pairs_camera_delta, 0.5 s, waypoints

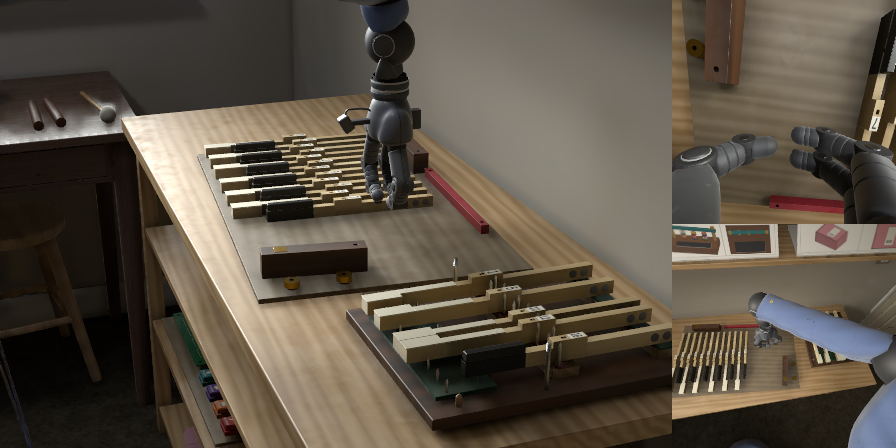R 87 -34 1808, 2 93 36, -26 -35 90, 15, tips 0 -19 159, 15 17 160, -15 18 161. Base. Camera 714, -1 -93 -37

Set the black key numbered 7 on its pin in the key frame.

position x=-61 y=-31 z=+119 rotation rx=+0.5 ry=+0.8 rz=+0.8 grip=-1 thumb thumb_x=+0 thumb_y=+0 thumb_z=+0 index index_x=+0 index_y=-1 index_z=+0 middle middle_x=+0 middle_y=+0 middle_z=+0 | base forward=+0 left=+0 turn_left=+0.0
